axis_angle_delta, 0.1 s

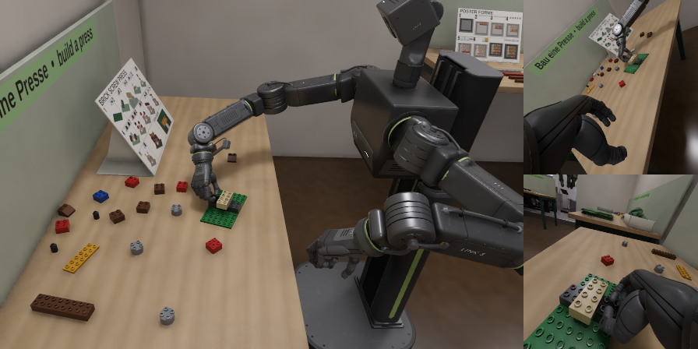R 541 16 30, -42 18 -89, 33 94 3, 2, tips 15 29 89, 16 50 90, 5 37 62, -8 34 56, -18 33 50. L 310 440 203, 0 0 -100, -82 57 0, 40, tips 12 -13 104, 20 -65 105, 6 -65 105, -9 -34 56, -18 -33 50. Base. Camera 520 915 737, -10 -82 -56, -99 7 8

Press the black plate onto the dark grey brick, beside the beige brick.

right position: -0.1 0.0 -0.9; rotation: -0.92 0.31 0.24 0.2; gripper: 0.5; thumb: 0.0 -0.1 0.1; index: -0.1 0.2 0.2; middle: 0.0 0.0 0.0; ring: 0.0 0.0 0.0; little: 0.0 0.0 0.0
left position: 0.1 0.0 0.0; rotation: -0.31 0.95 -0.03 0.1; gripper: 4.0; thumb: 0.0 0.0 0.0; index: 0.0 0.0 0.0; little: 0.1 0.0 -0.1
base: 0.0 0.0 0.0
